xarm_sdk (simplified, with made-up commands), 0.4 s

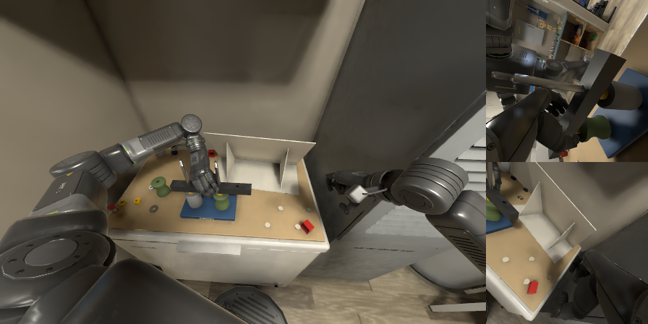R 417 -108 1074, 0 0 -100, 84 55 0, 26, tips 16 18 107, 17 75 108, 6 43 74, -10 40 66, -21 39 60. L 351 278 1013, 7 -52 -85, 96 26 -8, 51, tips 14 -14 124, 21 -79 126, 4 -79 126, -13 -80 122, -28 -81 109. Base. Head 23 44. Camera 67 34 1482, 66 29 -70, 40 -92 0
right.set_servo_cartesian([417.2, -107.6, 1073.7, -179.9, -0.1, 123.2])
right.set_gripper_position(228)
right.move_thumb(16.0, 18.3, 106.8)
right.move_index(16.6, 74.8, 107.6)
right.move_middle(6.2, 43.3, 73.8)
right.move_ring(-9.8, 40.2, 65.6)
right.move_little(-21.0, 38.8, 59.7)
left.set_servo_cartesian([350.6, 277.6, 1012.5, -174.3, 31.5, 108.0])
left.set_gripper_position(448)
left.move_thumb(14.4, -13.6, 124.4)
left.move_index(20.6, -79.1, 125.5)
left.move_middle(3.8, -79.5, 125.7)
left.move_ring(-12.8, -79.6, 121.9)
left.move_little(-27.7, -81.2, 109.1)
base.move(0.0, 0.0, 0.0)
head.move(23.5, 44.0)

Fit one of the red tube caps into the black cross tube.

right.set_servo_cartesian([417.0, -107.5, 1073.8, -179.9, -0.1, 123.2])
right.set_gripper_position(231)
right.move_thumb(15.9, 18.3, 106.8)
right.move_index(16.6, 74.9, 107.6)
right.move_middle(6.2, 43.8, 73.6)
right.move_ring(-9.9, 40.2, 65.3)
right.move_little(-21.2, 39.3, 59.5)
left.set_servo_cartesian([351.2, 277.2, 1028.2, -174.3, 31.5, 108.0])
left.set_gripper_position(453)
left.move_thumb(14.9, -13.8, 124.4)
left.move_index(20.8, -79.6, 125.1)
left.move_middle(3.8, -79.6, 125.7)
left.move_ring(-12.8, -79.9, 122.0)
left.move_little(-27.8, -81.0, 109.1)
